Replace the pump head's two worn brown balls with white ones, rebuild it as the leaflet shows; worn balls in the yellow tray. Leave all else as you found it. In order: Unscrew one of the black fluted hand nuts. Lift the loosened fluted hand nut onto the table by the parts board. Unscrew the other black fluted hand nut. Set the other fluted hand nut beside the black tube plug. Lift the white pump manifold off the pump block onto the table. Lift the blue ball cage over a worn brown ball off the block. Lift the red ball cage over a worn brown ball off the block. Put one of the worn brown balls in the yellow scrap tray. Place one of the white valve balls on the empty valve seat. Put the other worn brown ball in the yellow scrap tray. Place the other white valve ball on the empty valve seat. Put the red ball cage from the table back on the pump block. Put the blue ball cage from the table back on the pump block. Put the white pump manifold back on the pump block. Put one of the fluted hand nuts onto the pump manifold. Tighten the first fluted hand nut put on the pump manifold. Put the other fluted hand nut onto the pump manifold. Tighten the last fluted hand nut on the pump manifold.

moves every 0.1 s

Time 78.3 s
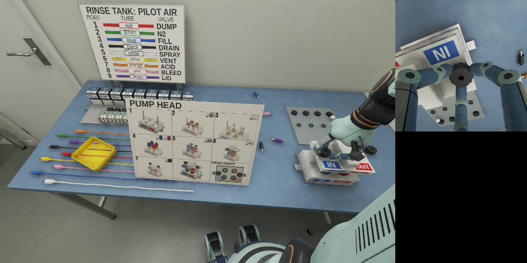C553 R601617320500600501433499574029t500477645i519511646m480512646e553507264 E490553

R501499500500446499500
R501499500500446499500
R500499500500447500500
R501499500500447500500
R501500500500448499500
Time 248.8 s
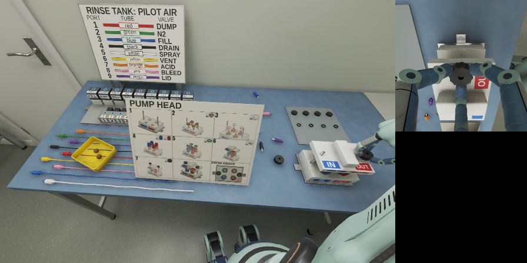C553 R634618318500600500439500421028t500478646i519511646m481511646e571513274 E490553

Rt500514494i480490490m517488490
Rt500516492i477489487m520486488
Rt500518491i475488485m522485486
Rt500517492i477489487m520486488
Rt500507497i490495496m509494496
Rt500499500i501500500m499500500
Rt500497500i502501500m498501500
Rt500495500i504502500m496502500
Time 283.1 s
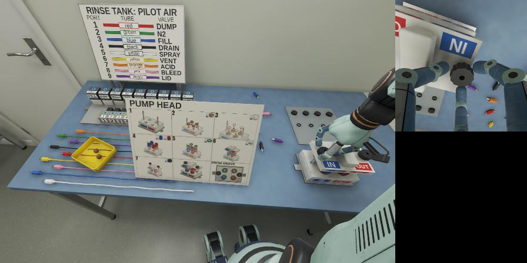C553 R601618321500600501401500516041t500472647i525514646m475515646e553507264 E490553

R500500500500448499500
R500499500500456500500
R500499500500468500500
R500500500500483500500
R500500500500494500500
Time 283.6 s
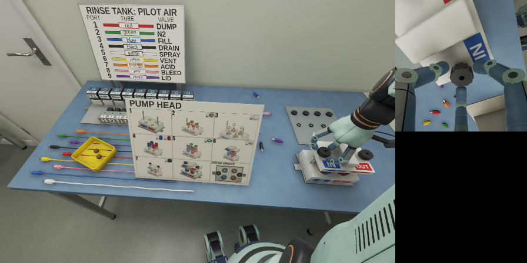C553 R601617321500600501414500449041t500472647i525514646m475515646e553507264 E490553

hold
hold
Rt500505500i496498500m504498500
hold
Rt500505500i496498500m504498500
Rt500505500i496498500m504498500
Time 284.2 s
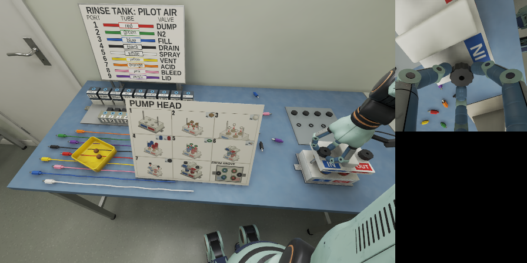C553 R601617321500600501414500449033t500477647i522512647m478513646e553507264 E490553

Rt500505500i496498500m504497500
Rt500501500i498500500m501499500
Rt500504498i493497497m506496497
Rt500508496i488493494m511493494
R500501500t500511495i486492493m514492493
hold
R500500500500506500500
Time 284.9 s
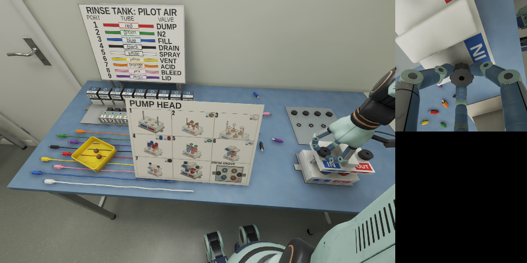C553 R601618321500600501414500449029t500479646i520511646m480512646e553507264 E490553

R500500500500518500500
R500500500500532500500
R500500500500545500500
R500500500500552500500
R500500500500554501500
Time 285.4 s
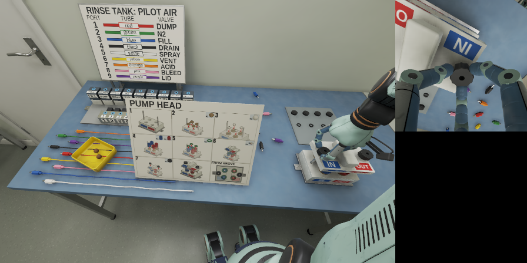C553 R601618320501600501402500521029t500479646i520511646m480512646e553507264 E490553

R500500500500554501500
R500500501500554501500
R500500501500554500500
R500500501500554500500i486494494m511492495
R501500501500555501500
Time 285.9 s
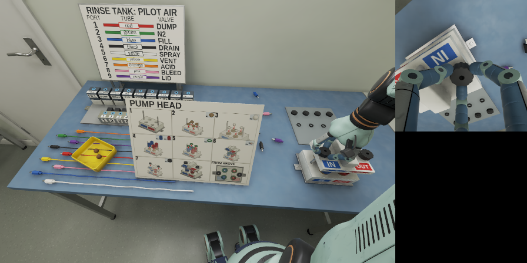C553 R601618320501600500457500590029t500478646i521510646m481512646e553507264 E490553

R501500501500554501500
R501500501500553500500
R501500501500554500500
R501500501501554500500
R501500501501555500500
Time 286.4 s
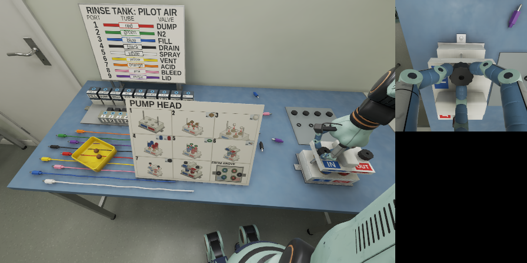C553 R601618320500600500562500579029t500478646i521510646m481512646e553507264 E490553

R501500501500555500500
R501500501500554501500i485495494m510492495
R502500500501553500500
R502500500500555500500
R501500500500555500500
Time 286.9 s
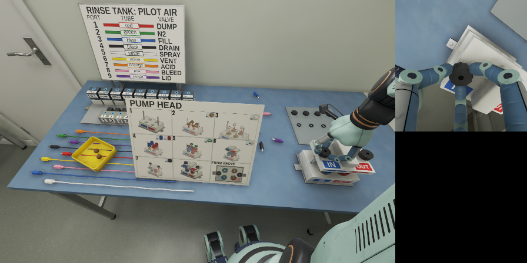C553 R601618321500600500599500488029t500478646i520510646m480511646e553507264 E490553

R501500500500554500500
R501500500500554500500
R501500500500554500500
R501500499500554500500
R501500499501554500500i488494494m513494494
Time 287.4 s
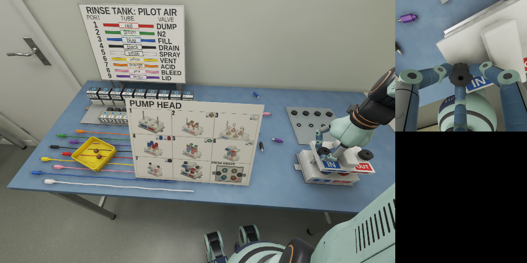C553 R601618321500600500543500409029t500478646i519511646m479510646e553507264 E490553

R501500500500553500500
R500500500500554500500
R500500500500549500500
R500500500500540500500
R501500500500525500500
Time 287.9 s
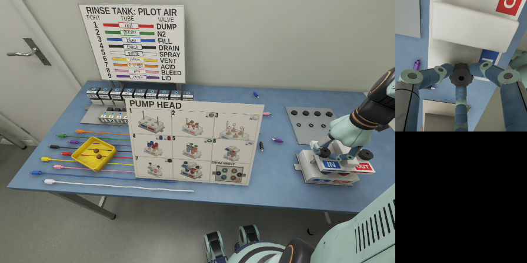C553 R601618321501600500459501409029t500478646i520511646m480512646e553507264 E490553

R501500500500511500500
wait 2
Rt500508497i490495496m509494496
Rt500503499i497498499m503498499
Rt500499500i501500500m499501500
Rt500497500i503501500m498502500
Rt500495500i504502500m497502500
